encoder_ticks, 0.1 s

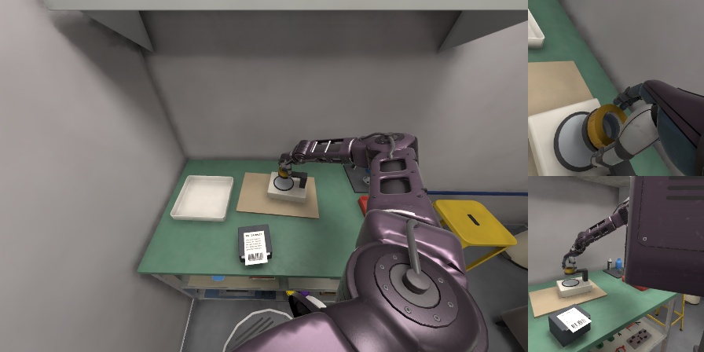R joints 78 66 -110 77 -119 27 -134, 538 -428 154, 0 0 -100, 98 -20 0, 72, tips 13 -3 105, 20 82 106, 5 82 106, -8 34 55, -18 33 50. Torso joints 814. Base. Head -33 47. Camera 118 -47 715, 57 -37 -73, -54 -84 0
2940,2803,796,2927,700,2360,524,72,13,-3,105,20,82,106,5,82,106,-8,34,55,-18,33,50,814,0,0,2048,1677,2583

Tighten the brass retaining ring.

2940,2802,796,2927,701,2360,523,50,13,10,105,20,71,106,5,70,106,-8,34,55,-17,33,50,814,0,0,2048,1677,2583
